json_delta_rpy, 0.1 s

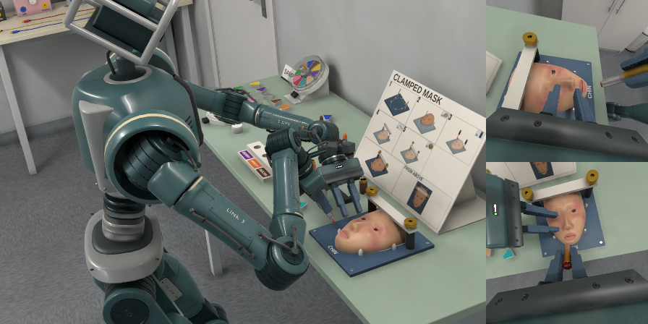R 420 -68 136, 42 9 -90, 21 -98 0, 15. L 497 -27 81, 9 -72 -69, -99 -11 -2, 26. Base. Camera 64 -1430 1024, 11 87 -47, 98 -18 -11

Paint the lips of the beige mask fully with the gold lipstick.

{"right": {"position": {"x": 3.9, "y": -0.8, "z": -6.2}, "grip": 0.00}, "left": {"position": {"x": 3.1, "y": 1.9, "z": -5.0}}}
